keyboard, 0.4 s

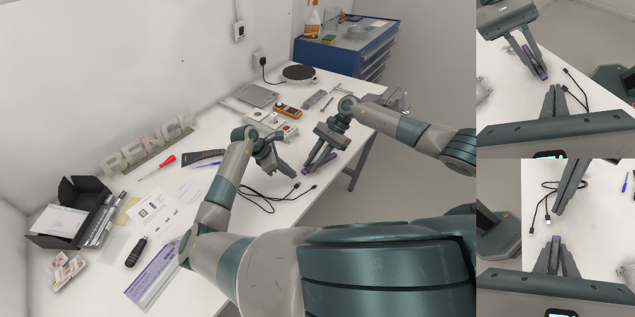R 219 687 611, -49 82 -29, -50 0 87, 25. L 138 660 556, 62 78 5, 8 0 -100, 2. Camera 1568, -7 71 70, 100 9 0

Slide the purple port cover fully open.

R> a1 r9 x10 L> d10 f5 w6 x2
